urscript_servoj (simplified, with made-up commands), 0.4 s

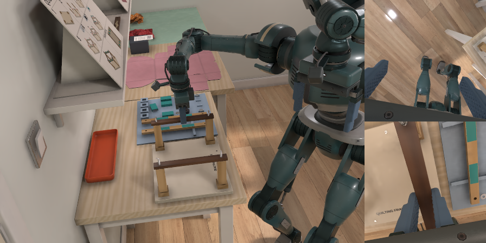R joints 87 69 -81 112 92 -97 78, 410 -326 135, 0 0 -100, -57 -82 0, 21. L joints 145 33 -120 79 -48 103 -141, 450 214 398, 0 0 -100, 0 -100 0, 110. Torso joints 337. Base. Camera 1086 547 840, -51 -66 -55, -76 65 -8
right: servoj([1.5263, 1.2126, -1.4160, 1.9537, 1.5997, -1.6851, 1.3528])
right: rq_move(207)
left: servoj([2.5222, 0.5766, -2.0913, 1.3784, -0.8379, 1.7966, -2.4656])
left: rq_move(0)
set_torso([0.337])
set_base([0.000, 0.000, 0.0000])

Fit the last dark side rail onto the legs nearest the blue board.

right: rq_move(172)
set_base([0.000, 0.000, -0.0001])
